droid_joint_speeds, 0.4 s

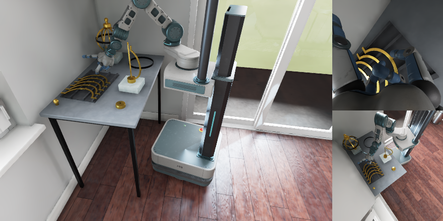R joints 34 -71 38 116 18 -6 -153, 645 118 818, 60 7 -80, -79 -10 -60, 84, tips 0 -126 136, 22 0 158, 0 -23 99, -22 0 158. Torso joints 567. Base. Camera -201 1130 1457, 26 -74 -62, -94 -34 2

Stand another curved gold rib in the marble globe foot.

[-0.01, 0.01, 0.10, -0.02, 0.00, -0.08, 0.02, 0.48, 0.000, 0.000, 0.000, 0.000, 0.000, 0.000, 0.000, 0.000, 0.000, 0.000, 0.000, 0.000, 0.000, 0.000, 0.000, 0.000]
